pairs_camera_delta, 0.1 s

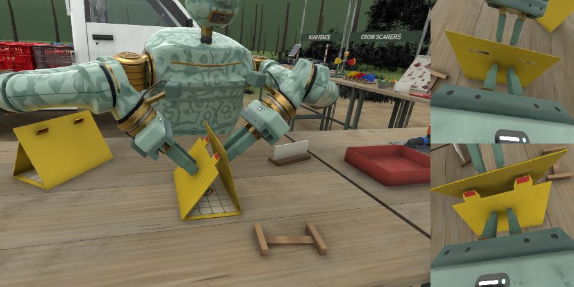R -50 42 526, 64 65 42, 22 37 -90, 22. L 23 19 536, -75 66 8, -22 -36 91, 22. Base. Camera 294, 5 -93 -36

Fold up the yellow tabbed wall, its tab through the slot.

R: position x=+0 y=+1 z=+0 rotation rx=+0.1 ry=+0.3 rz=-0.6 | L: position x=-3 y=+0 z=-1 rotation rx=-0.5 ry=-0.6 rz=+1.4 | base forward=+0 left=+0 turn_left=+0.0
